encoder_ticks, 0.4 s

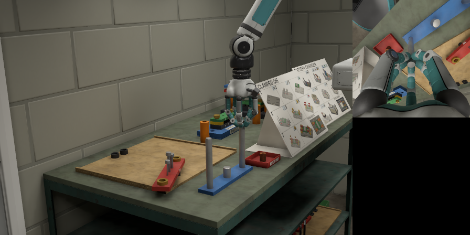R joints -39 33 115 0 32 39, 431 298 171, 0 0 -100, 100 0 0, 13, tips 0 -15 146, 14 -5 146, 9 12 147, -8 12 147, -14 -5 147. Torso joints 863. Base. Camera -247 1588 544, 58 -78 -23, -81 -58 -4
1609,2421,3359,2048,2407,2488,13,0,-15,146,14,-5,146,9,12,147,-8,12,147,-14,-5,147,863,0,0,2048

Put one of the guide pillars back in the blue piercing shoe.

1618,2319,3366,2049,2502,2479,1,0,5,133,-12,4,126,-9,-12,125,9,-12,125,14,4,125,863,0,0,2048
